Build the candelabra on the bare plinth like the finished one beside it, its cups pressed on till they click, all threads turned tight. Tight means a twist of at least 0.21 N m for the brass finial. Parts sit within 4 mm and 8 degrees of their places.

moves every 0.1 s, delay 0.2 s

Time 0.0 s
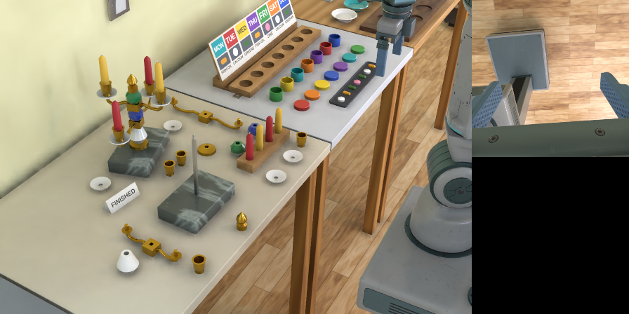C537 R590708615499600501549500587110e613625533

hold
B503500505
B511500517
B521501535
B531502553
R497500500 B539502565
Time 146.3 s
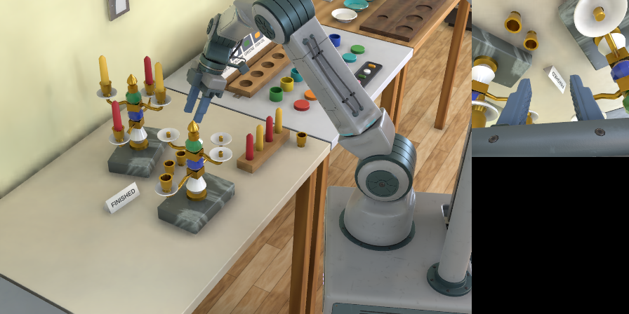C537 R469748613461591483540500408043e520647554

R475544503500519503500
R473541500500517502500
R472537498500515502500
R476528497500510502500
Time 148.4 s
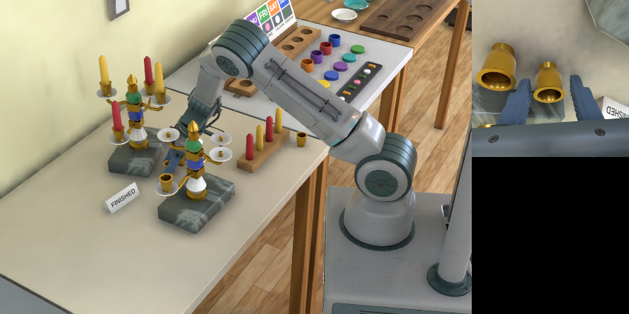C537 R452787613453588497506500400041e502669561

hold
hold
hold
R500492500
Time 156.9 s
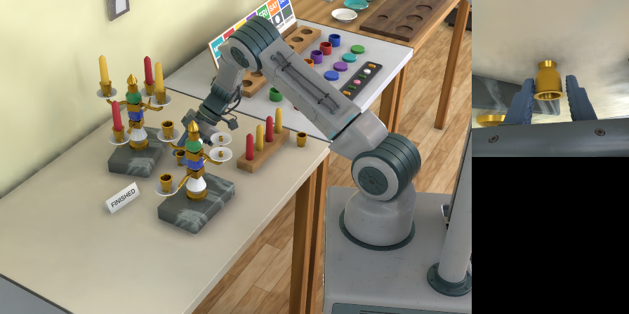C537 R459786623443576467551500414028e510678584

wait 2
R500492500
R501482501
R507467502
R513456503
R521450502e516467487
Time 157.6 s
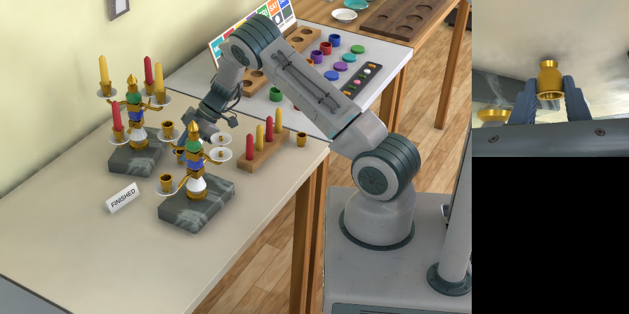C537 R460779623443576467551500414028e512673582

R526451500
R531453496
R532455491
R532458483
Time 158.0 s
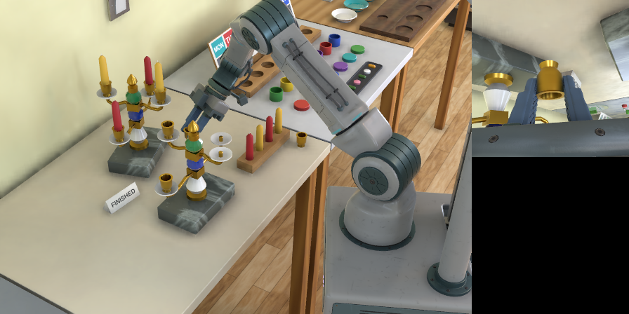C537 R470760624443576467550501414028e520659576

R529462474
R525469464
R521477460499500500500
R515489466
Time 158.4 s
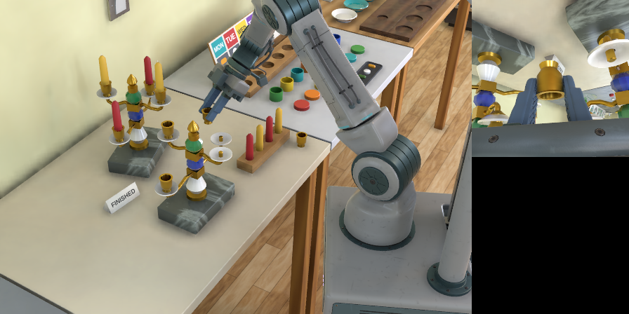C537 R482744614443576468550501414028e531644566

R510498478
R505502490
hold
hold
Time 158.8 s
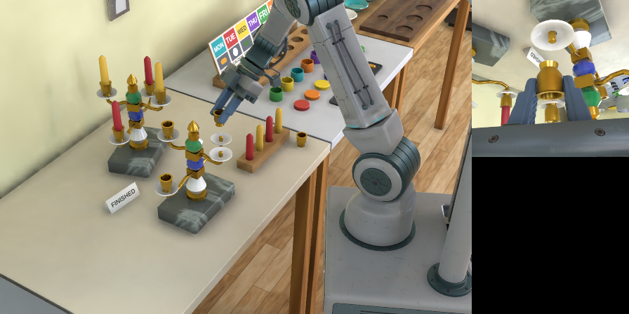C537 R487741604443575467550500413028e537638559

hold
R500507500
R500514499500500501500
R499518499
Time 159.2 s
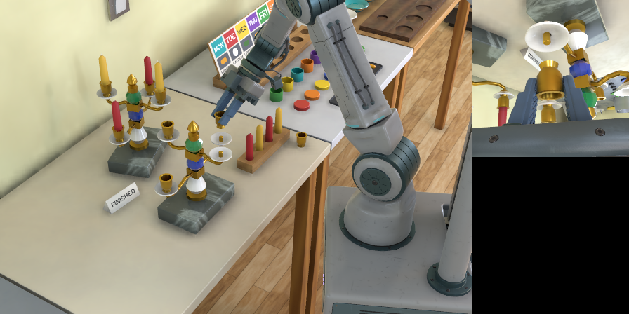C537 R487742604443575467550500414028e537639560

R499517500
R500515500
R500513500
R500512500
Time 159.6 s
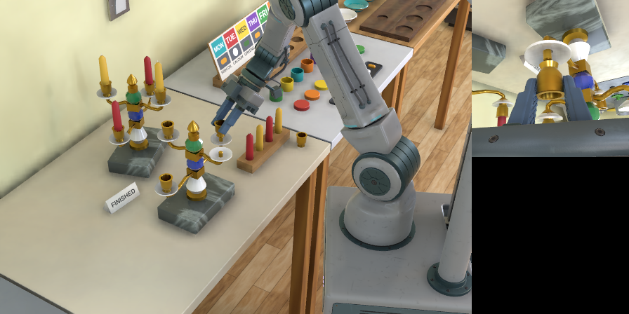C537 R487749604443575467550500414028e533642563

R499511499
R498509498e492507503
R497512498
hold
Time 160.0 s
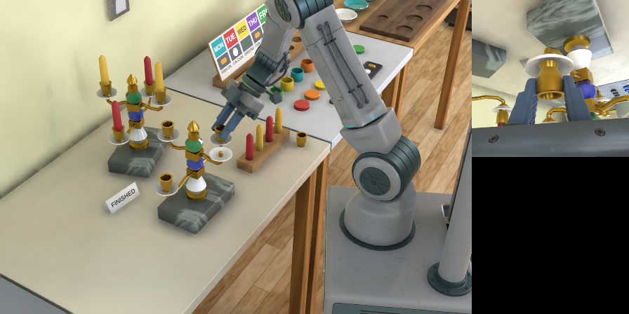C537 R487752604442574467550501413028e532643564

R497512498
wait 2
R498508498
R499505499
R500502499
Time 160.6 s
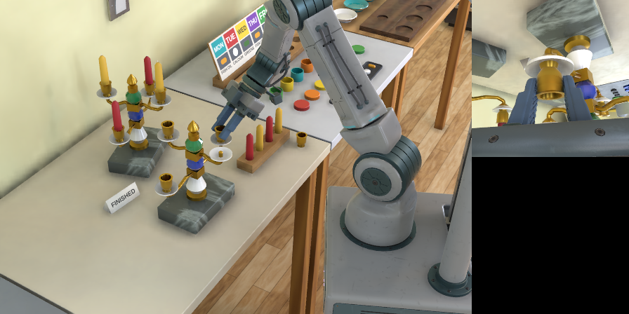C537 R487752604442574467550501414028e531644564

R501499499
R501498499
hold
hold
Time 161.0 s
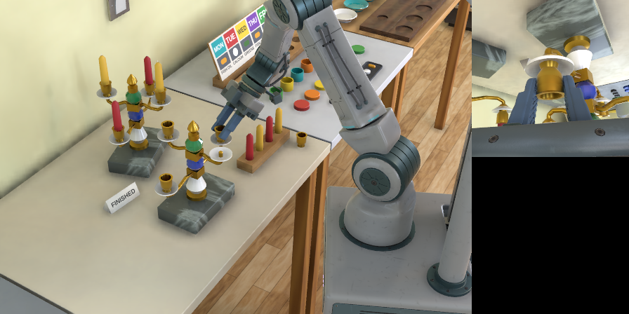C537 R487752604442575467550501414028e532643564

R501498499500500499519
hold
hold
hold
hold
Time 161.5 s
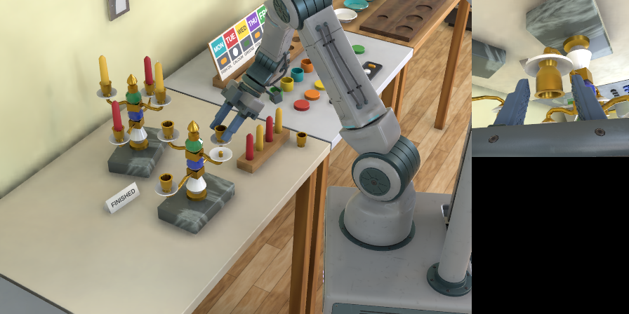C537 R487751604443575467550500413047e532643564

R500500500
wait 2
R505497503
R511492507
R518488511
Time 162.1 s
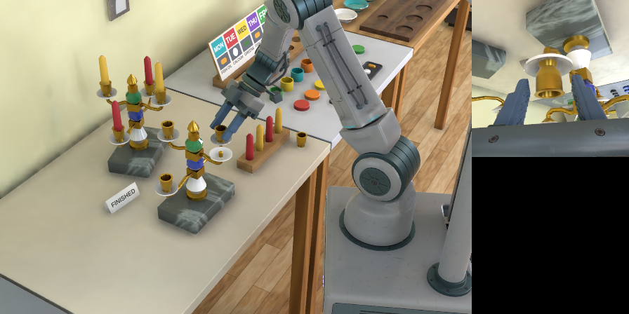C537 R488751604443575467550500414047e532643564

R522486513500500500506
R531487518502502496500
R540491523505505491500
R547499526507507487500
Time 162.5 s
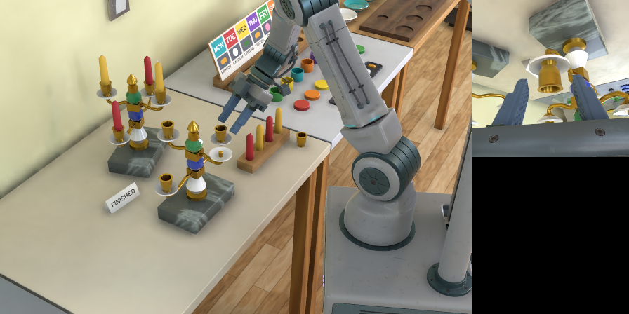C537 R495747608443575467550500413053e537641564

R549509527508508484500
R549516528507508483500
R548521528507509483500
R545526530507509483500
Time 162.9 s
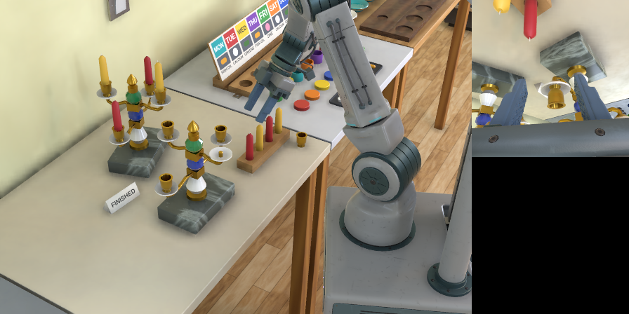C537 R514747619456588480541500409053e539639564

R541530530506508483500e478519516
R537534531506508483500
R533536531505508483500
R528537530505508484500
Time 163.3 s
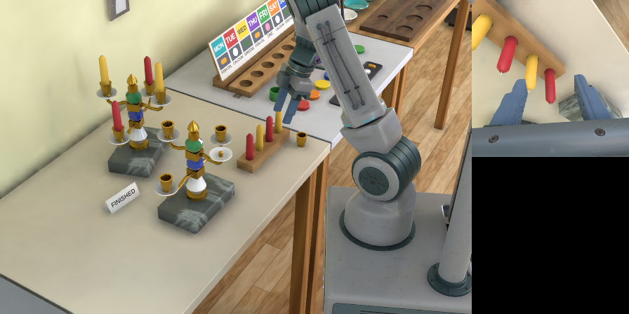C537 R534760633479597494529500404053e532646570

R522536528504507485500
R514529521503505489500
R508520514502503494500
R504510507
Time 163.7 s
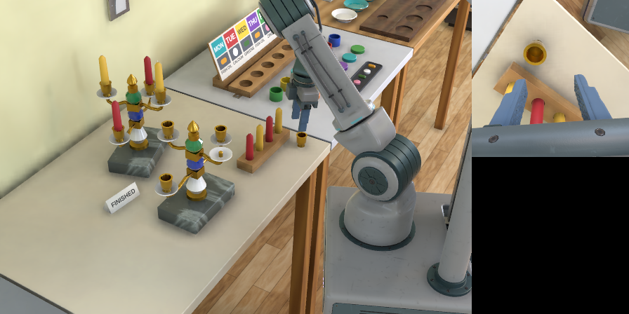C537 R543773643497600500520500402053e522659579

hold
hold
hold
hold
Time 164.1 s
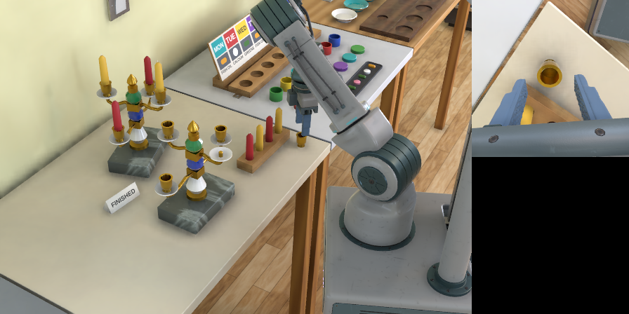C537 R544777646500600501518501402053e521662581

R501511500
R501522500
R501526500
R500522500
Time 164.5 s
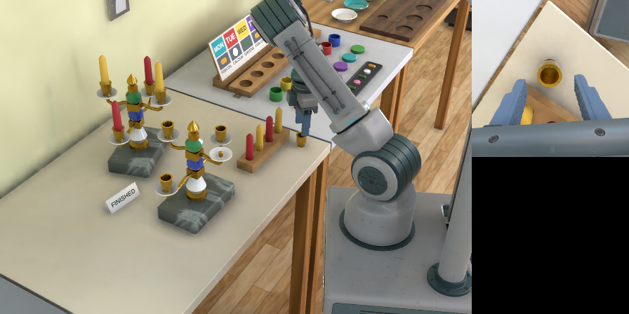C537 R545779646500600501518501402053e521664583

R500514500500500500500
R500509500
hold
R500501500
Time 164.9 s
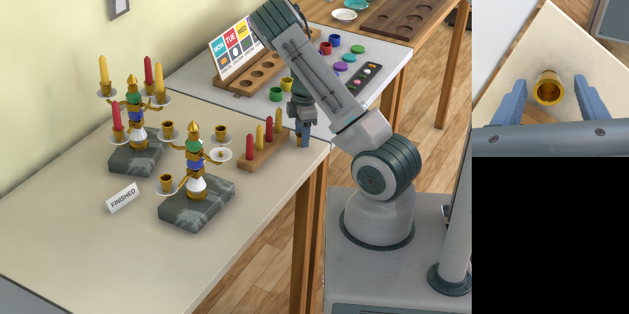C537 R545787646500600501518501402053e521667587

hold
R500500500500500500465
hold
hold
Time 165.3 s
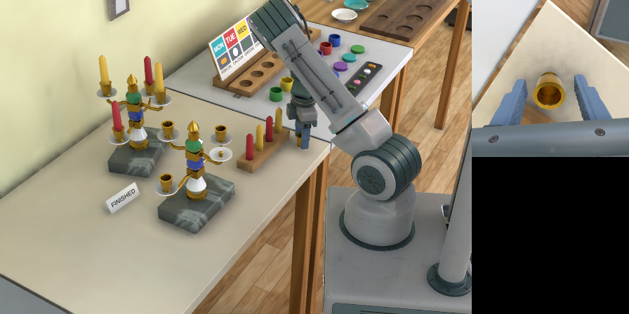C537 R545788646500600501518501402035e521668587

hold
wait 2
R500491499
R498482497500499500500
R491471487500494500500
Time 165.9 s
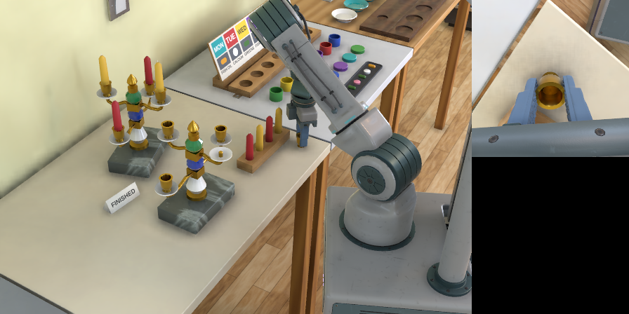C537 R545788646500600501518501402028e521667586

R483466477500488500500
R478464471500484500500e498470460
R476466469499481500500
R475468469499480500500
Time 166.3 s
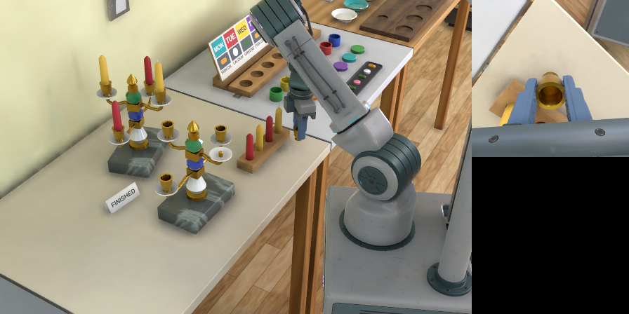C537 R540776640500600501529501404028e521656574

R475469468500480500500
R475470467500480500500
R474471467500480499500
R474472467499480499500
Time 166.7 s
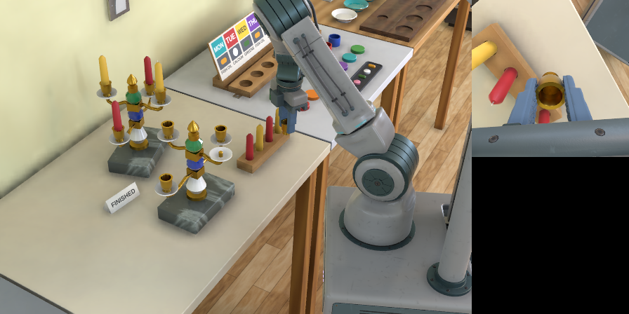C537 R528761625499600501557501418028e524645557

R473473466499480500500
R473473466500480500500
R473474465500480500500
R473476464499480500500
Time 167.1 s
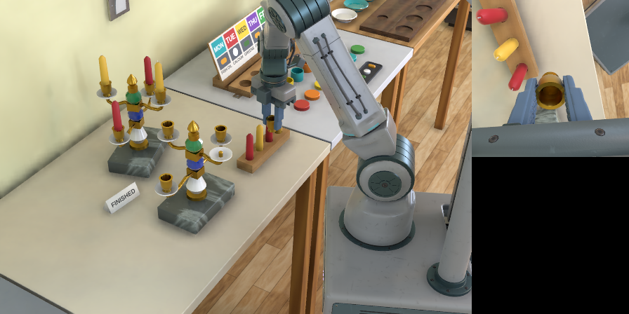C537 R517749611500600501578501438028e532636543

R472476465499480500500
R472477465500480500500
R472478463500480500500
R472480462500480500500
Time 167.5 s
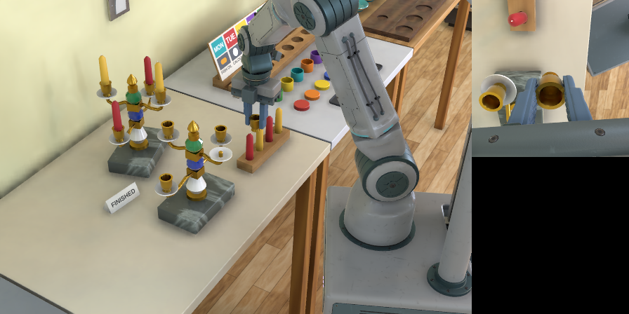C537 R506739596500600501593500463028e543631533

R473482461499480500500
R474484461499481500500
R476487461500483500500
R481492468500489500500
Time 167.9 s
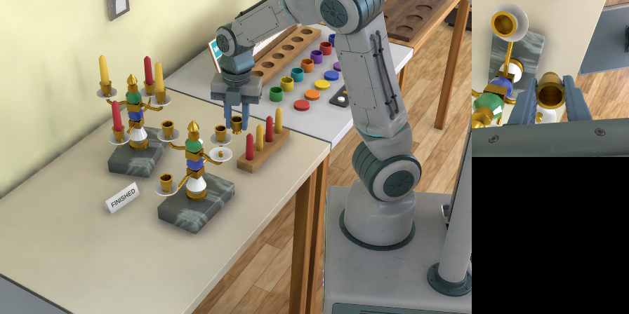C537 R495732580500600500600500490028e552628530

R488496477500495500500
R494499488499498500500
hold
hold
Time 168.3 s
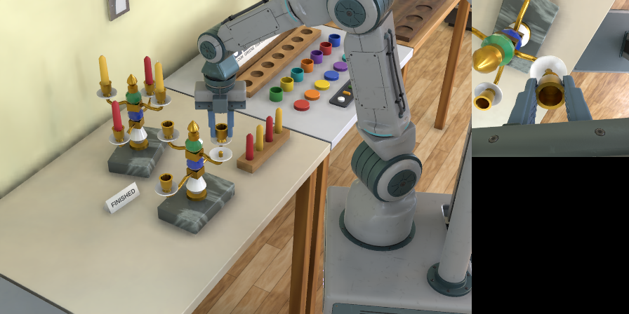C537 R489730570500600501600500501028e554627528

hold
hold
R500508501
R501515501
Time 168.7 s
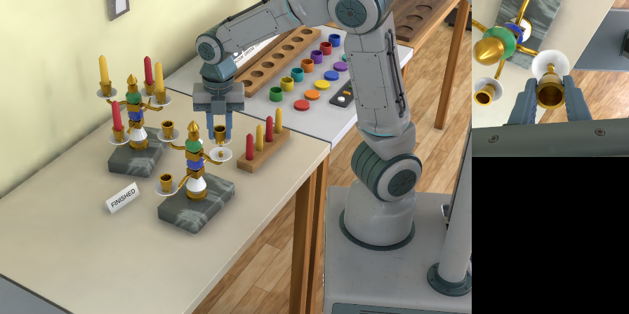C537 R489730570500600500600500501028e554627528

R501517501
R500514500
R500513500
R500514500
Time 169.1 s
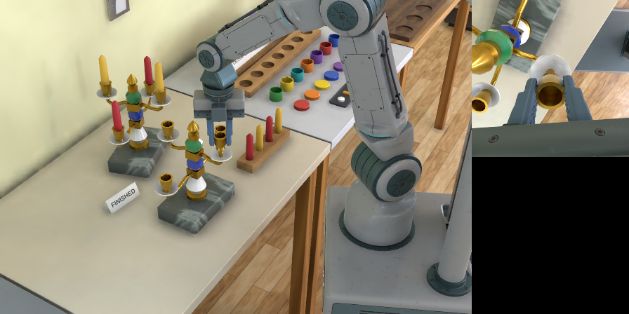C537 R489736570500600500600500501028e549629527

R501513500
R501512500
R500512500
R500515500e488505495
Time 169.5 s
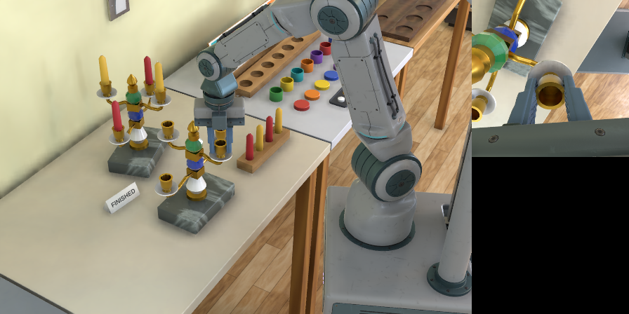C537 R489740570499600500600501501028e546629527

R500515500
hold
hold
R500510500
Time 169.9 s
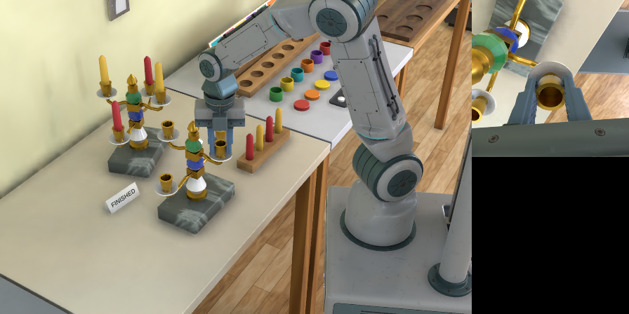C537 R489740570499600500600501501027e545630526

R500506500
R500502500
R500498500
R500497500
hold
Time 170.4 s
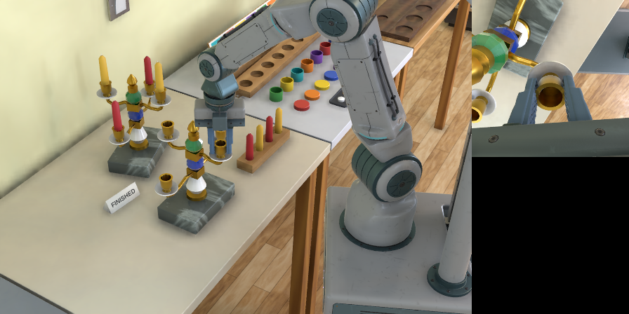C537 R489740570499600500600501501027e546630526

hold
R500497500501500500519
hold
R501499500500500499500
hold
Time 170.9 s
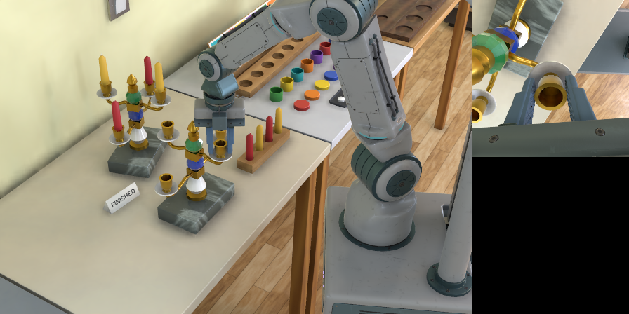C537 R489740570499600501600501501046e547629526

hold
hold
R500493500
R501486501
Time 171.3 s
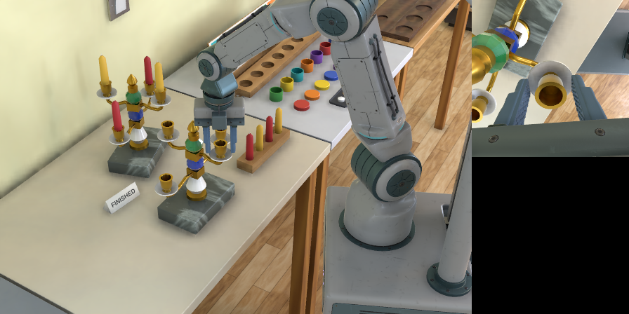C537 R489740570500600500600500501046e546630526

R507481506
R515482514500500500495
R523488527
R530496538
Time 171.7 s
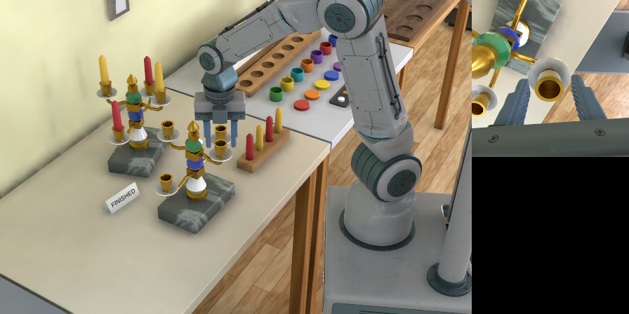C537 R492733573500600501600500501046e553628528

R532503544
R530506547
R526509548
R523511549
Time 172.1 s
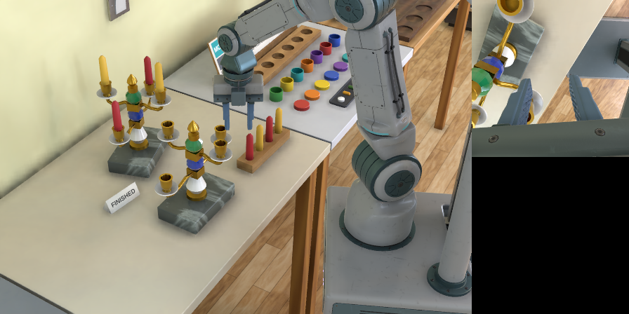C537 R503733587500600500600500501041e553628533

R520514550
R517516551
R513519551
R511522550
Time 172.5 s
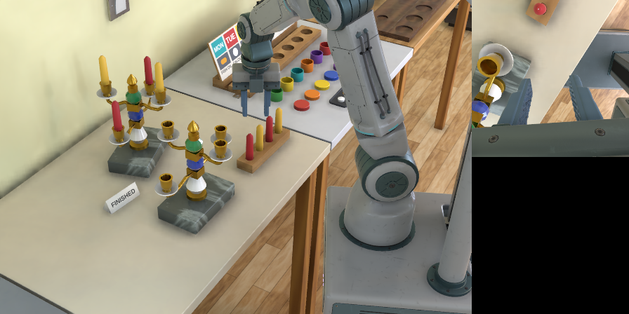C537 R512738608500600500600500501041e540633541

R510525548
R510528546
R510531542e480527540
R510532537e484526537
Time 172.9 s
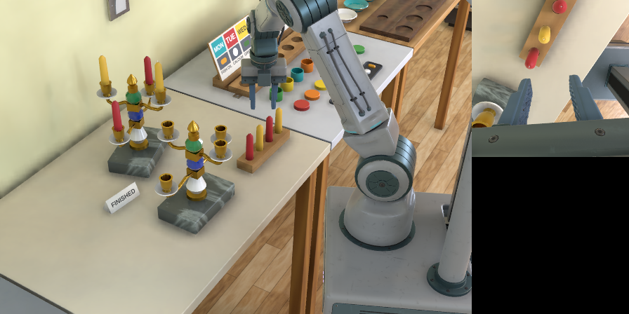C537 R517747628500600500600500501041e529642557

R509526527e490520529
R507517517e496513519
R504508508501500501500e499506509
hold
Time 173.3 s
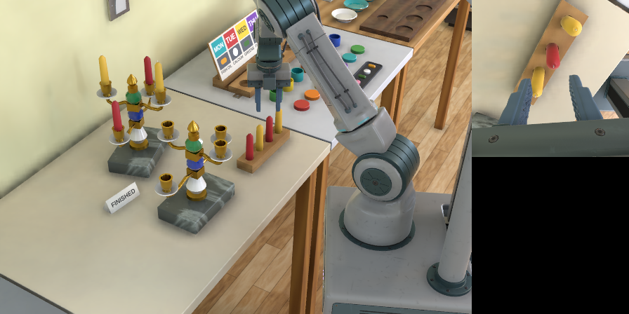C537 R521759642500600500600500501041e524651569

hold
hold
hold
R500506500
